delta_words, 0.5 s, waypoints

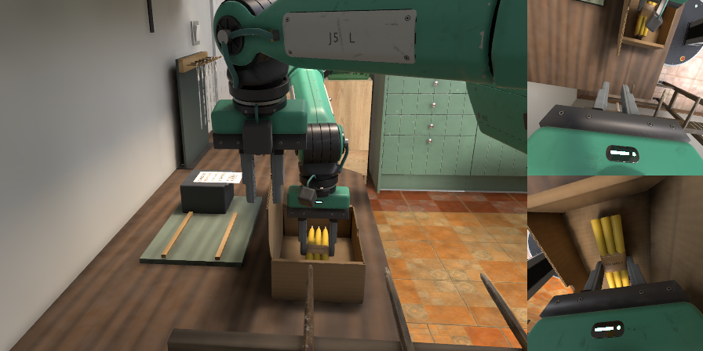R 94 420 754, 1 100 0, -99 0 14, 42. L -4 217 542, 2 98 17, 99 0 -11, 23. Base. Camera 464, -1 34 94, 100 2 0

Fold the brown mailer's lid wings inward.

R up 5 tipaway 0 open 11 L near 1 tipaway 0 B499500500
